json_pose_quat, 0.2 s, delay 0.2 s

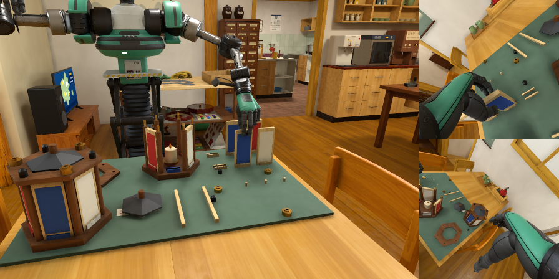R 443 -303 558, 0 1 -100, 94 35 1, 96, tips 15 -12 123, 21 106 124, 4 106 125, -13 107 122, -28 104 102. L 555 394 155, 0 0 -100, -100 0 0, 31, tips 15 -24 124, 24 -70 125, 6 -70 125, -10 -40 66, -21 -39 60. Base. Camera 1469 52 468, -92 21 -34, 23 97 0
{"right": {"position": [0.443, -0.303, 0.558], "rotation": [0.003, -0.570, -0.822, -0.006], "gripper": 0.096, "thumb": [0.015, -0.012, 0.123], "index": [0.021, 0.106, 0.124], "middle": [0.004, 0.106, 0.125], "ring": [-0.013, 0.107, 0.122], "little": [-0.028, 0.104, 0.102]}, "left": {"position": [0.555, 0.394, 0.155], "rotation": [0.001, -0.705, 0.709, 0.000], "gripper": 0.031, "thumb": [0.015, -0.024, 0.124], "index": [0.024, -0.070, 0.125], "middle": [0.006, -0.070, 0.125], "ring": [-0.010, -0.040, 0.066], "little": [-0.021, -0.039, 0.060]}, "base": [0.000, 0.000, 0.000]}

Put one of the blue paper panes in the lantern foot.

{"left": {"gripper": 0.015, "thumb": [0.015, -0.034, 0.124], "index": [0.022, -0.063, 0.124], "middle": [0.004, -0.063, 0.123], "little": [-0.021, -0.039, 0.059]}}
